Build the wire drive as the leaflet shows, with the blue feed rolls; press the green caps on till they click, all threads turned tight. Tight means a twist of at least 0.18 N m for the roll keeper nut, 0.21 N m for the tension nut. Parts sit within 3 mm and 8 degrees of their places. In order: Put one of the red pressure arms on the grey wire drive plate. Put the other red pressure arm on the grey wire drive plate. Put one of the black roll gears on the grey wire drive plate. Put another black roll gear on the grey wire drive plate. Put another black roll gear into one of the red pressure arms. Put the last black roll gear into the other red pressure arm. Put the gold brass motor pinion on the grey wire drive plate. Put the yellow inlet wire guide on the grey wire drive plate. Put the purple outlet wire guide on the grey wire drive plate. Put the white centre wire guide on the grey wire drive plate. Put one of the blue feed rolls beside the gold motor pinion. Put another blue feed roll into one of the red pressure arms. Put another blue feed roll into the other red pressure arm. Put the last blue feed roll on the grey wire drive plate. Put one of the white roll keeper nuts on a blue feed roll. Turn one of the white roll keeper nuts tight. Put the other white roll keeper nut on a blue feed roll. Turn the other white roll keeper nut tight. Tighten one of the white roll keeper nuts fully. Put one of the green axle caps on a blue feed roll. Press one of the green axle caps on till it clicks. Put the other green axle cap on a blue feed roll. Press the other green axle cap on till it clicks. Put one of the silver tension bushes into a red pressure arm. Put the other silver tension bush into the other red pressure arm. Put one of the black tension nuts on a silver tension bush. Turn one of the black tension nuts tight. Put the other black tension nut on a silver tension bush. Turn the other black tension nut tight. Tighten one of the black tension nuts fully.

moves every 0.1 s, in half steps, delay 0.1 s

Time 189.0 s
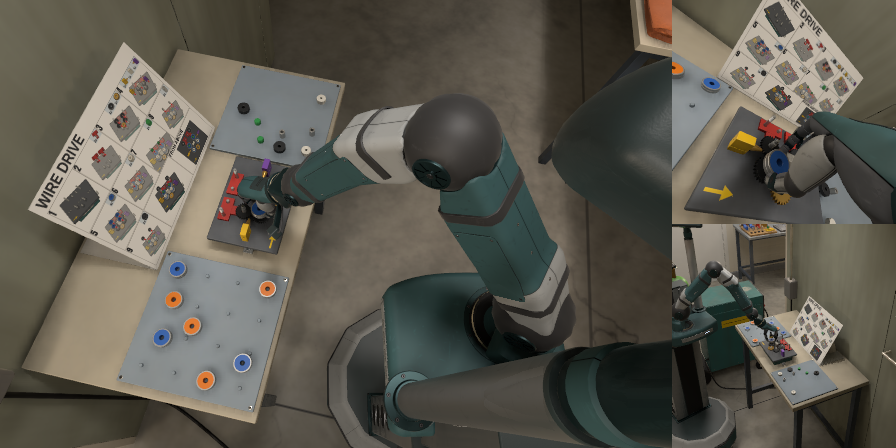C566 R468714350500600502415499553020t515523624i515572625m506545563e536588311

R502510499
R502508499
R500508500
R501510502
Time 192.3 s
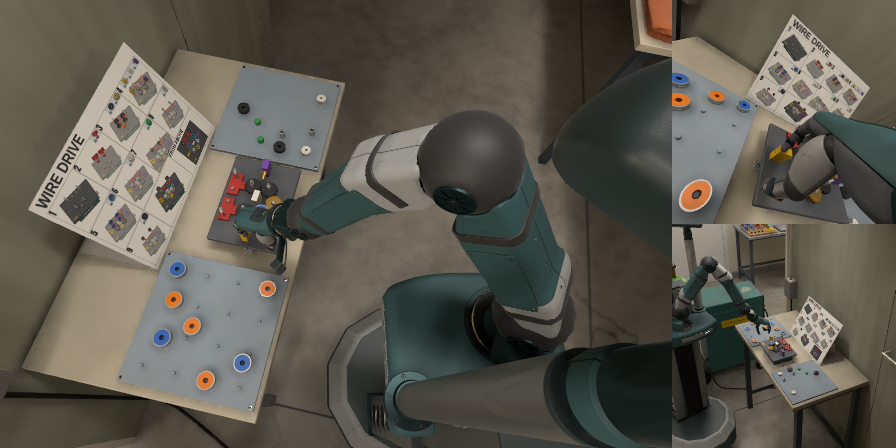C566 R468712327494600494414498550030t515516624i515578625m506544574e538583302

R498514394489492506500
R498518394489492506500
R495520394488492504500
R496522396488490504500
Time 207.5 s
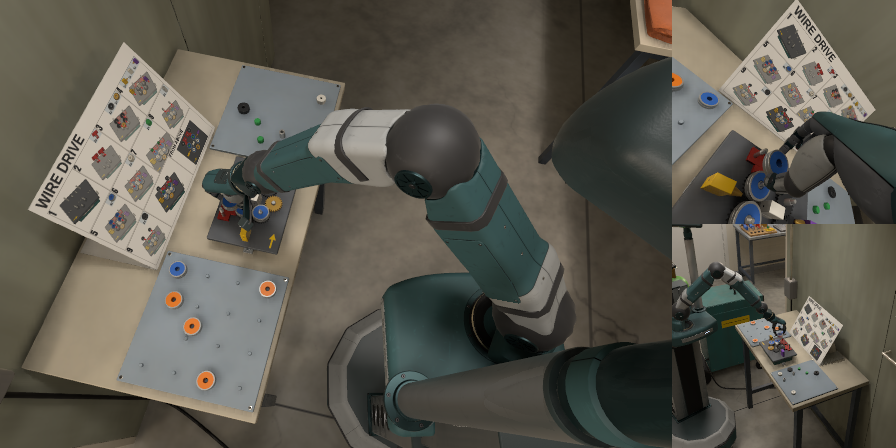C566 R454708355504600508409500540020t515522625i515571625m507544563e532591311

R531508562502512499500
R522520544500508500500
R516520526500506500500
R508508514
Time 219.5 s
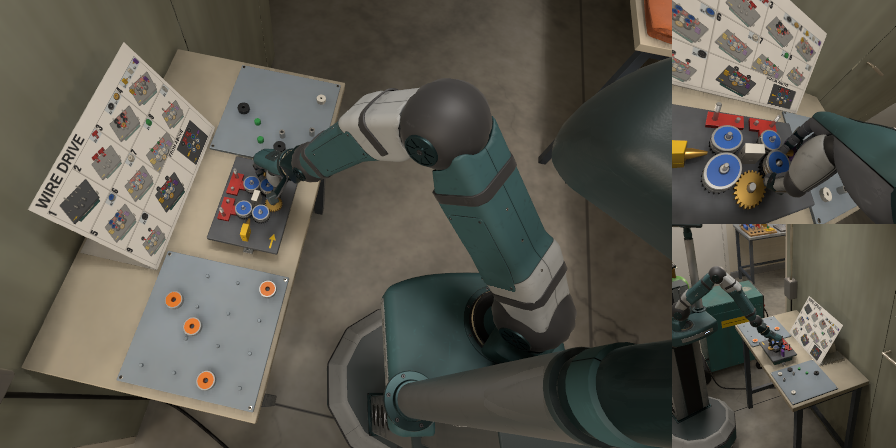C566 R472718368490599492436500577021t516522624i515572625m507545562e536593320

Rt501498500i500502500
Rt500497500i500503500
Rt500497500
Rm500499505
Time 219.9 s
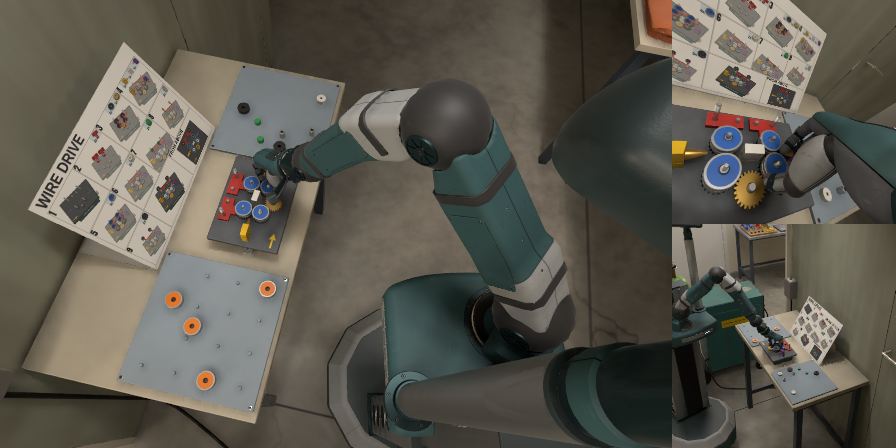C566 R472717368490599492436499577025t516520624i515574625m507545562e536593320

Rt499498500m500499506
Rt499499500m500500506
Rm500500506
Rm500500505
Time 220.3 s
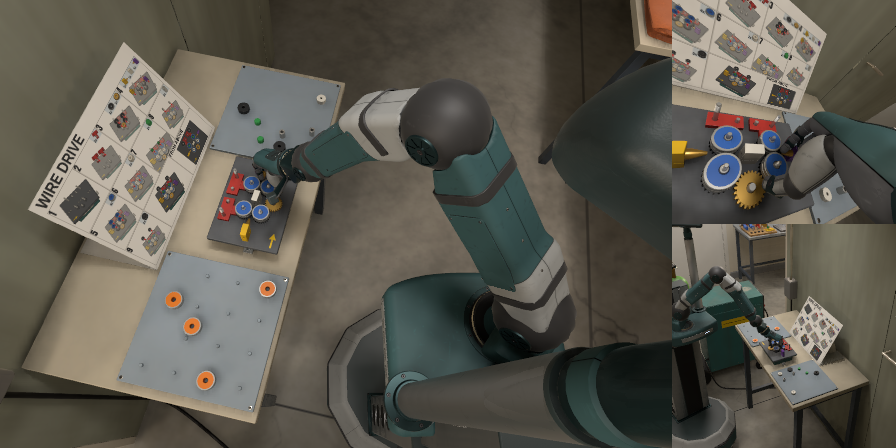C566 R472717368490599492436500577026t516518624i515575625m507544568e536593320

Rm500499505
hold
hold
R504482505t500504500i501497500
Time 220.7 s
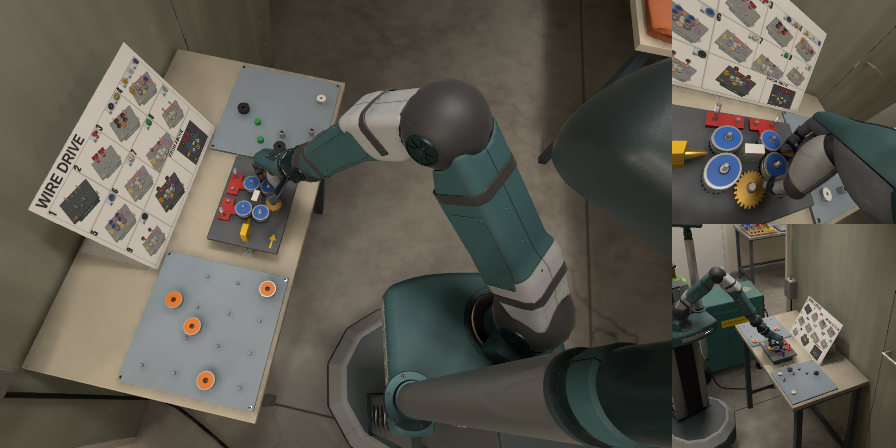C566 R472717368490599492436500577026t515518624i515575625m507544574e536593320

R510466513500504500500t500514498i501487498m500500498
R529472533498510501500t500506499i501494499m499500500
R543490558498516501500t501516497i502485497m500500497
R553510573498518501500t499495501i499505501m500500501
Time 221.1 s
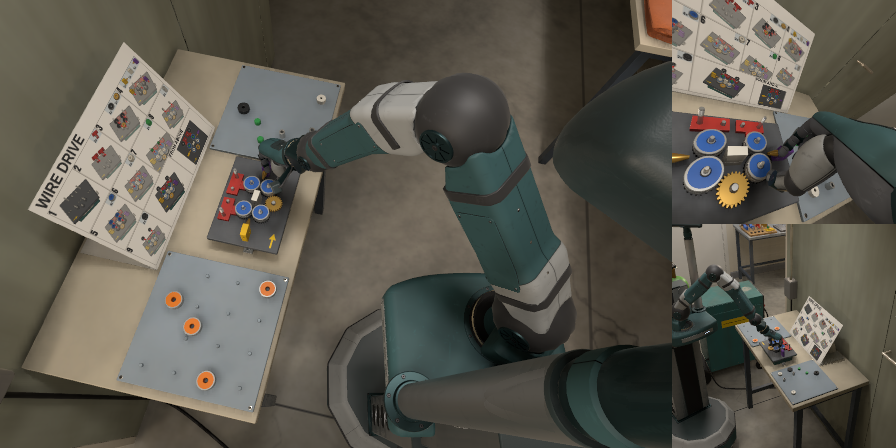C566 R476712373489599492440499580013t516527623i516567624m506543573e540590320

R558524579500520500500
R559532578500520500500
R558536574500520500500
R553536567500518500500
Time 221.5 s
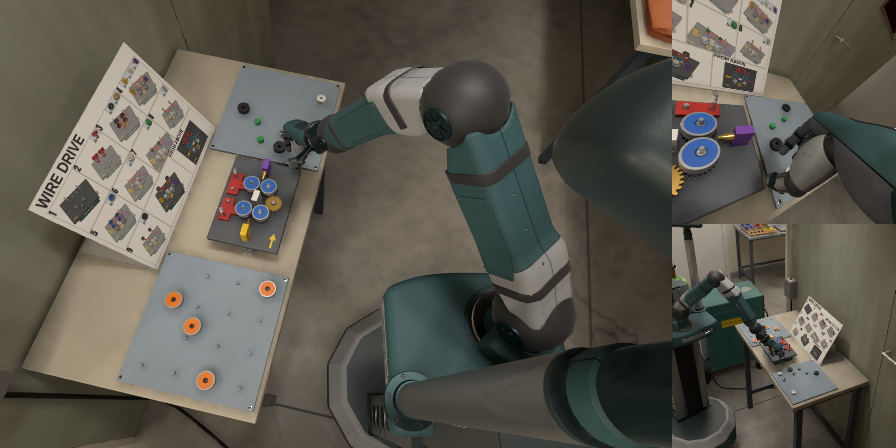C566 R486717388488599493451500587018t515524624i515571625m507543574e543594328

R544532559501514502500t501499500
R537526547501512502500
R531522536500510500500
R519512521
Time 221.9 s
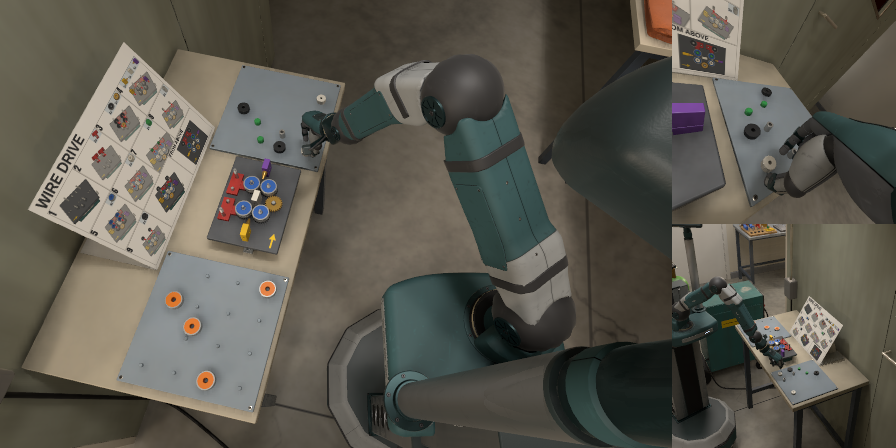C566 R495724400486599494462500592020t515522624i515571625m507543574e545600336

hold
hold
hold
R489516506500498500500
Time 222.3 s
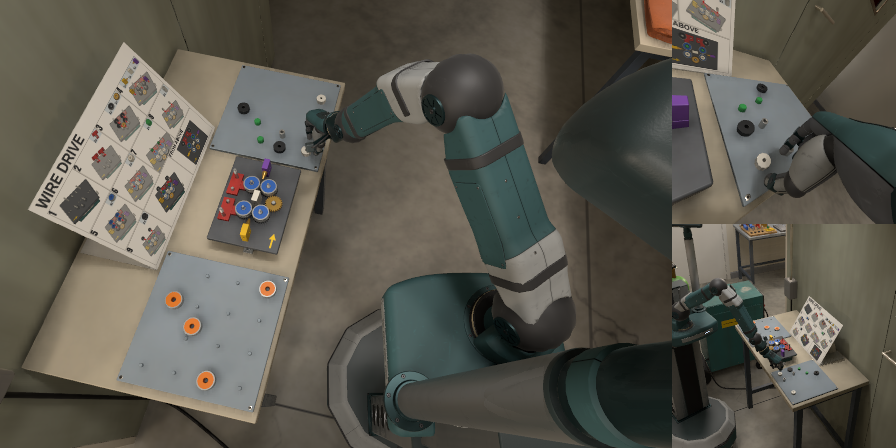C566 R498726403486599495464500593020t515522624i515571625m507543574e546602338

R477532510
R476538509500498500500
R484536505
R494530502
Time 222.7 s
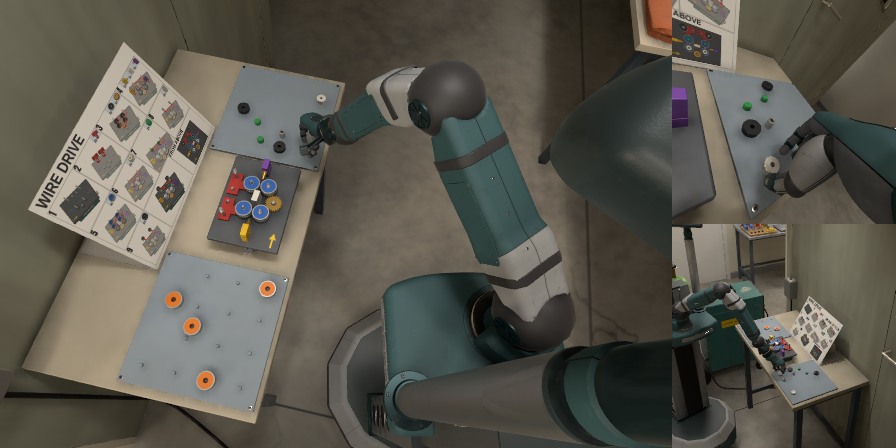C566 R494732405486599494462500593020t515522624i515571625m507543574e543607341

R498522501
hold
R500502500
hold
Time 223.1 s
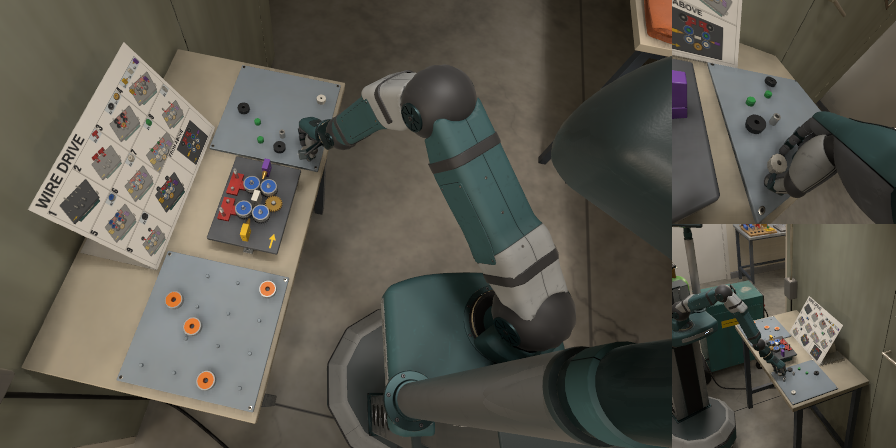C566 R493736405486599494462500593020t515522624i515571625m507543574e541611342

Rt500505500i500496500
hold
Rt500505500i500496500
Rt500504500i500496500
Rt500504500i500496500
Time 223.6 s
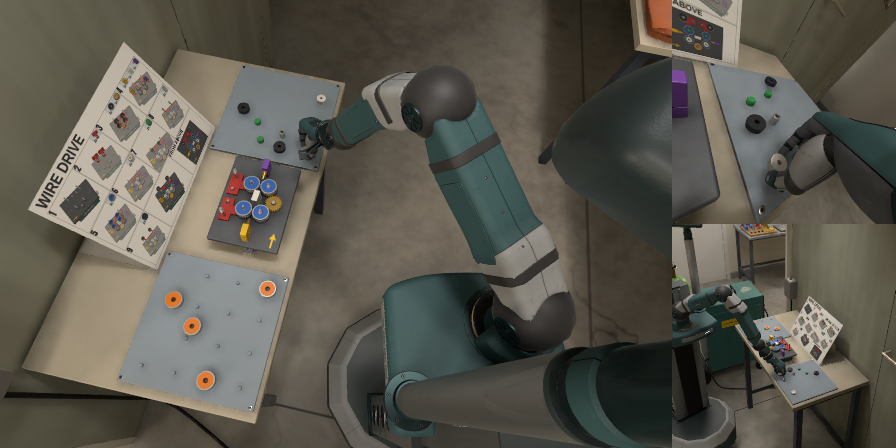C566 R493736405486599494462500593014t515527624i515568625m507543574e541611342

Rt500504500i500496500
Rt500501500i500499500
Rt500505499i501495499m500500499
Rt500507498i501493498m500500497
hold
Rt501508498i501491498m500500497
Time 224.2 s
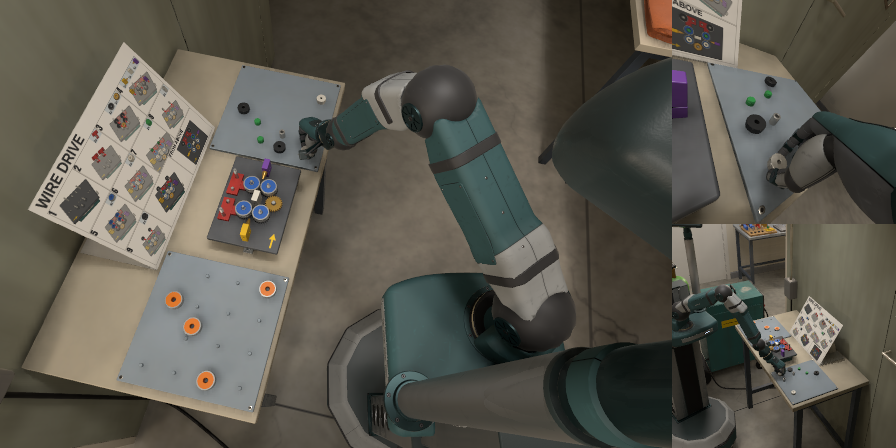C566 R493736405486599494462500593010t515529625i515565625m507544573e541611342

Ri501492498m500500497
Rm500500497
Rm500500497
hold
R499488498m500500497
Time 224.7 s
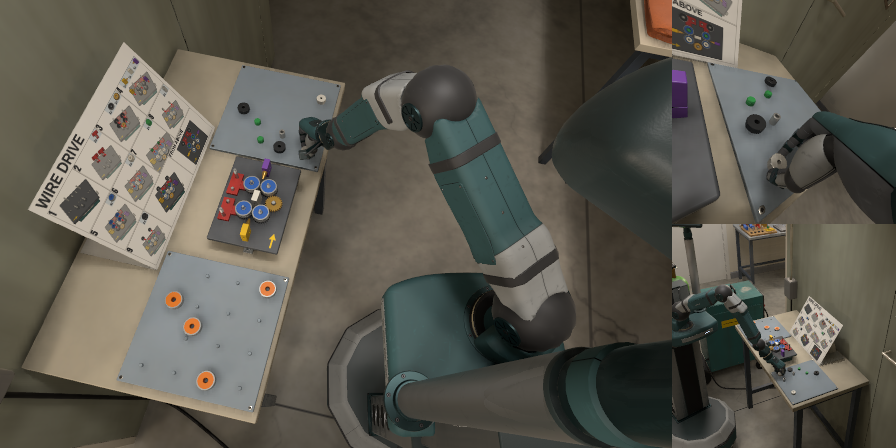C566 R493736405486599494462500593010t515529624i515565625m507544568e541611342

R498468497500498500500
R492450483500496500500m500500497
R481440464500494500500
R468438444500490500500
